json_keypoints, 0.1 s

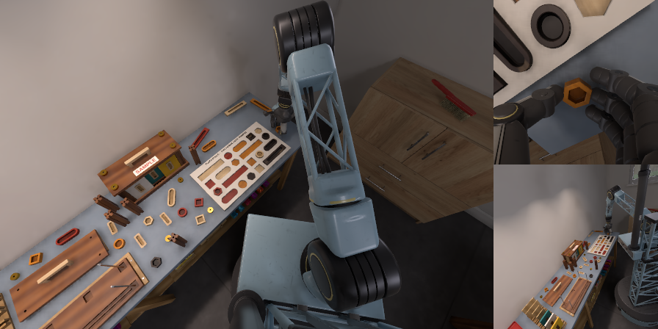R 757 138 814, 0 0 -100, 96 29 0, 35, tips 0 -28 175, 30 27 177, 0 30 178, -30 26 177. Base. Camera 6 213 1724, 48 7 -87, 14 -99 0
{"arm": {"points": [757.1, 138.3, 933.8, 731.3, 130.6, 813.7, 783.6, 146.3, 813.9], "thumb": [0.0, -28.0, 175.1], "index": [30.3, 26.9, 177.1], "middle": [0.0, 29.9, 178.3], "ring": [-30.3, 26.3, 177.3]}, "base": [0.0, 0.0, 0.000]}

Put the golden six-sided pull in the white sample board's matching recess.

{"arm": {"points": [743.5, 149.5, 958.6, 725.1, 143.0, 838.5, 762.6, 156.4, 838.7], "thumb": [0.0, -24.0, 174.0], "index": [30.3, 24.9, 177.1], "middle": [0.0, 23.7, 177.1], "ring": [-30.3, 25.5, 177.1]}, "base": [0.3, 0.0, 0.000]}
